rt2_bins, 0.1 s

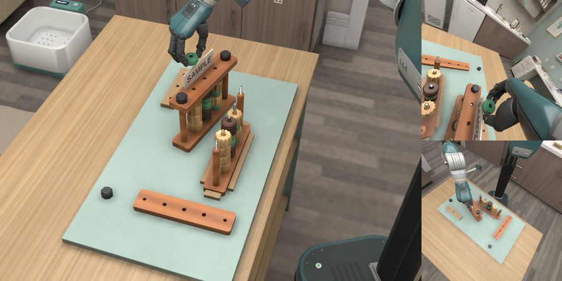R 513 -278 255, 0 -1 -100, 91 42 0, 26, tips 15 25 124, 24 66 125, 7 65 125, -10 43 56, -22 42 51. Base. Camera 671 771 1064, -13 -68 -72, -98 20 0

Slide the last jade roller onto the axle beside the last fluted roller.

0 120 136 128 128 128 114 225 128 128 128 128 128 128 128 128 128 128 128 128 128 128 128 128 128 128
